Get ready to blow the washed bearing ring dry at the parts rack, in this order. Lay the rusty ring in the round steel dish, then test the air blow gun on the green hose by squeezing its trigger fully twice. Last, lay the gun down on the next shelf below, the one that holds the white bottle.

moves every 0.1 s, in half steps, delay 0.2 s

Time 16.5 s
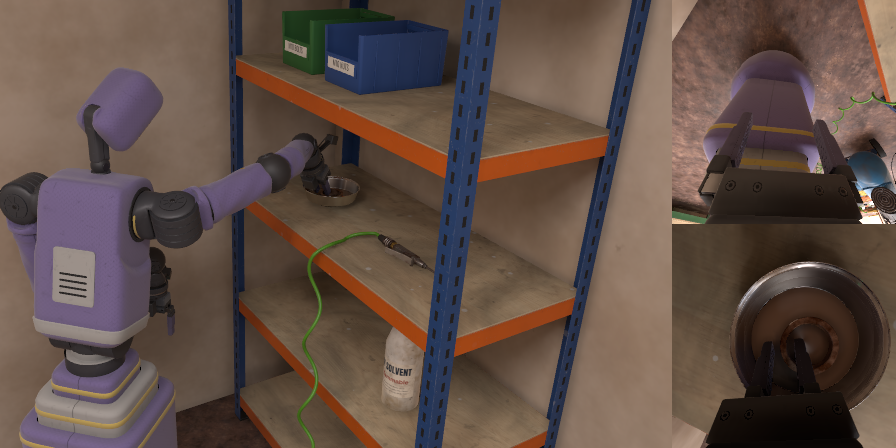C524 R498676696527582551589499454022e470635617 L402740622500600500597500478068e353706598

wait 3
R495498494
hold
R495496494
hold
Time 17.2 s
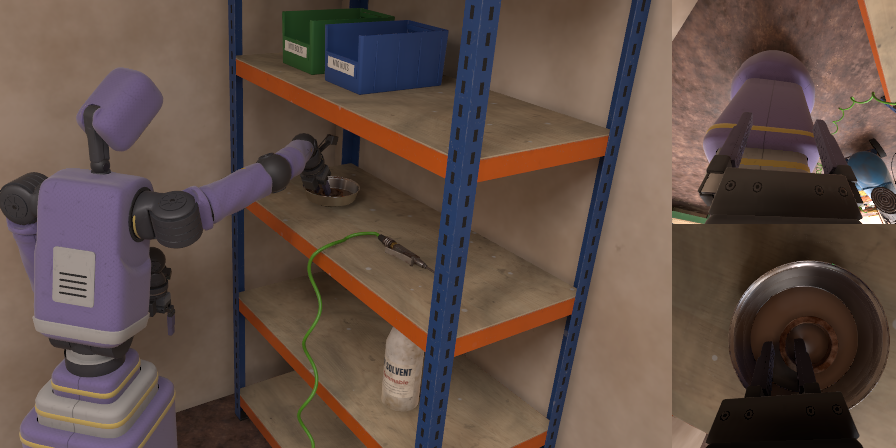C524 R499676696527582551589499454022e470634617 L402740622500600500597500478068e353706598

hold
R493476491
R492454485
R500450466490492499500
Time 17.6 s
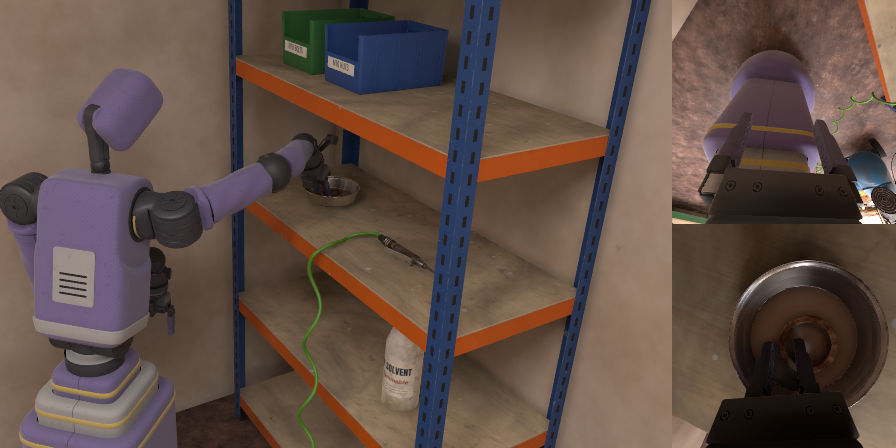C524 R498675695527582550589499454022e470634617 L402740622500600500597500478068e353706598

R512460444477480497500
R525478421463470492500
R537496403452462489539
R544504396449458490500
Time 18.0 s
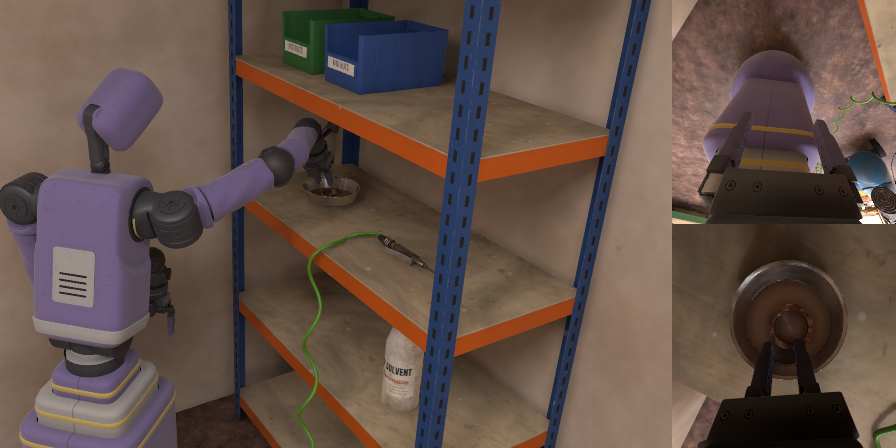C524 R500666687524587543593493463022e472629613 L402740622500600500597500478068e353706598

R546506394447456490500
R546506394447456490500
R546504394447458490500
R546502392447458490500
